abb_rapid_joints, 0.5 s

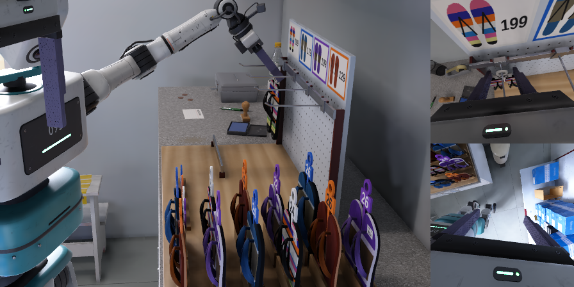R joints -2 140 39 87 -35 115 -151, 311 -312 1345, 0 0 -100, 0 -100 0, 128. L joints 129 87 -95 59 -100 80 -10, 447 768 1184, 60 23 -77, 36 -93 0, 61. Torso joints 393. Base. Camera 702 -836 1572, -25 90 -36, 96 28 1
T_ROB_R: MoveAbsJ [-2.1,139.9,39.1,86.6,-35.2,115.0,-150.7], vmax, fine, tool0;
T_ROB_R: g_MoveTo 128.0;
T_ROB_L: MoveAbsJ [129.1,86.6,-95.4,58.8,-100.0,80.4,-9.9], vmax, fine, tool0;
T_ROB_L: g_MoveTo 61.5;
Set_torso [392.9];
Set_base [0.0,0.0,0.0];

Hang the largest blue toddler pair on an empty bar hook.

T_ROB_L: MoveAbsJ [131.6,87.6,-92.6,61.7,-102.7,85.3,-8.9], vmax, fine, tool0;
T_ROB_L: g_MoveTo 68.5;
